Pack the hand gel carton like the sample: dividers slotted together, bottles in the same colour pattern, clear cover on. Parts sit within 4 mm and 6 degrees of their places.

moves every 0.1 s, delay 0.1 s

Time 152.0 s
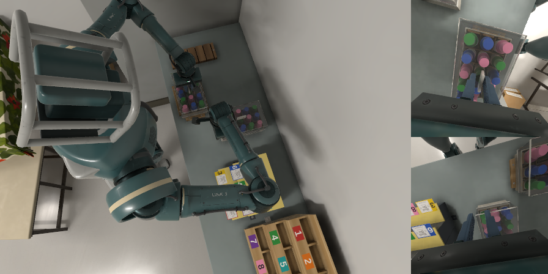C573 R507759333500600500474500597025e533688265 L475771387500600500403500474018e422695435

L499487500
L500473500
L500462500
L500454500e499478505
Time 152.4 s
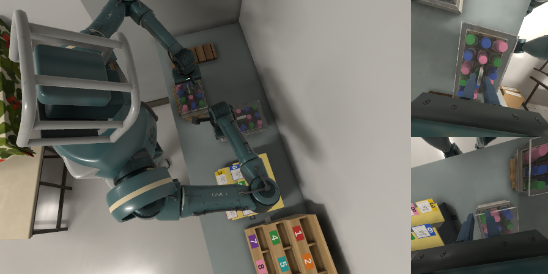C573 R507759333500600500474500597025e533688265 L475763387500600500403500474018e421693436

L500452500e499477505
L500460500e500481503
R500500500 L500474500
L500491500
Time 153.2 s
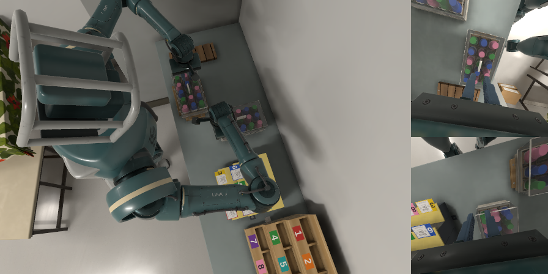C573 R507759333500600500474500597025e533688265 L475746387500600500403500474018e421684438

hold
hold
hold
hold
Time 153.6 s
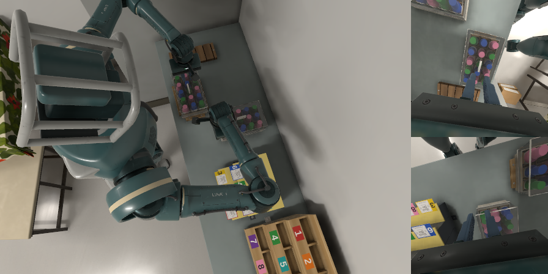C573 R507759333500600500474500597025e533688265 L475746386500600500403500474018e421684438

hold
hold
hold
hold
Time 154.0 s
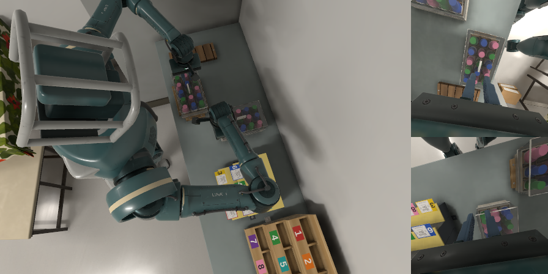C573 R507759333500600500474500597025e533688265 L475746386500600500403500474018e421684438

done
